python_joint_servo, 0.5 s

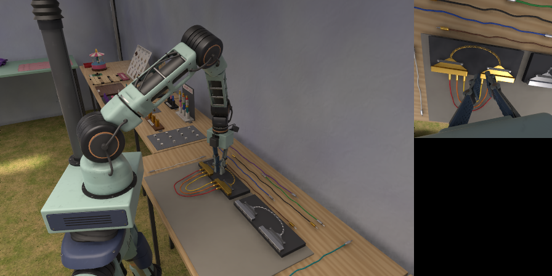R joints -23 53 28 101 -40 36 27, 386 344 86, 0 0 -100, 73 -68 0, 16. Torso joints 446. Base. Camera 254 -689 791, 7 88 -47, 100 -8 -1
arm.servo_j([-0.397, 0.925, 0.490, 1.770, -0.691, 0.633, 0.480])
arm.gripper.move(0.016)
torso.move(0.446)
base.move(0.000, 0.000, 0.000)

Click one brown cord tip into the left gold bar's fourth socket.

arm.servo_j([-0.495, 1.225, 0.714, 1.240, -0.837, 0.983, -0.345])
